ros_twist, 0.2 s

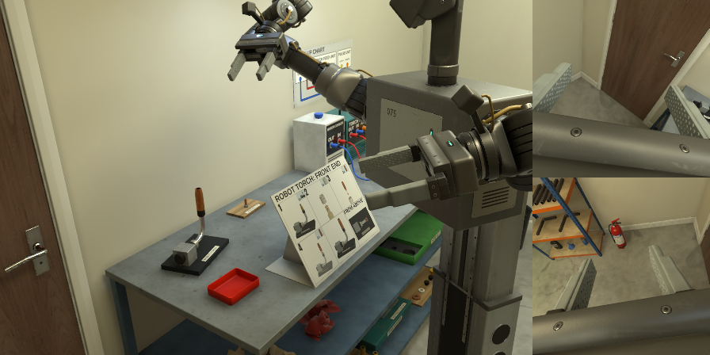R 446 -173 1508, 64 58 -50, 65 -76 -5, 63. L 456 348 1438, 86 -45 -25, -46 -89 1, 110. Camera 794 858 1688, -32 -87 -37, -93 37 -6

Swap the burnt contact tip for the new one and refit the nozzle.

right_twist: {linear: {x: 0.128, y: -0.148, z: -0.186}, angular: {x: -0.36, y: 0.37, z: -0.20}}
right_gripper: {position: 0.060}
left_twist: {linear: {x: 0.000, y: 0.000, z: 0.000}, angular: {x: 0.00, y: 0.00, z: 0.00}}
left_gripper: {position: 0.110}
